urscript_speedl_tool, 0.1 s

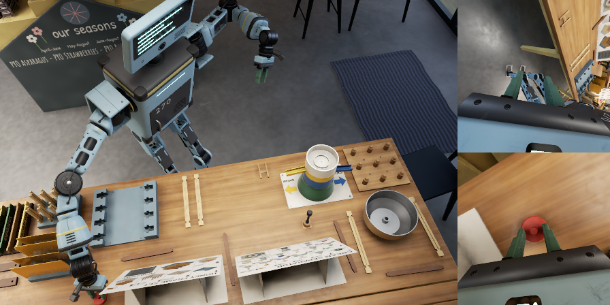R -656 1450 306, -3 95 -30, -100 -1 8, 35. L 53 1252 1270, -22 83 -52, -57 -54 -62, 42. Base. Camera 1469, -7 83 56, 100 8 0

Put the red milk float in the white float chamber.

speedl(in_tool([0.000, 0.000, 0.000, 0.00, 0.00, 0.00]), a=5) # right
rq_move(232) # right
speedl(in_tool([0.000, 0.000, 0.000, 0.00, 0.00, 0.00]), a=5) # left
rq_move(157) # left
set_base([0.000, 0.000, 0.00])
